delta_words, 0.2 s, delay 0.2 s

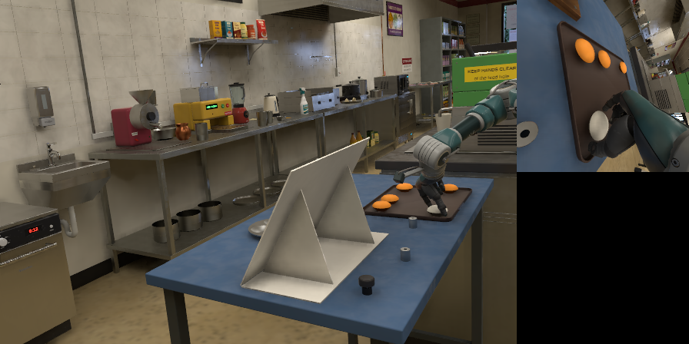R 484 415 1303, 38 93 3, -10 1 100, 44, tips 15 6 124, 15 87 125, 6 43 74, -10 41 66, -21 39 60. Base. Camera 440, -2 20 98, 100 9 0

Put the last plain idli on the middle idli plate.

R down 3 near 1 tipaway 0 close 10t500508500i500490500m500500500r500500500l500500499
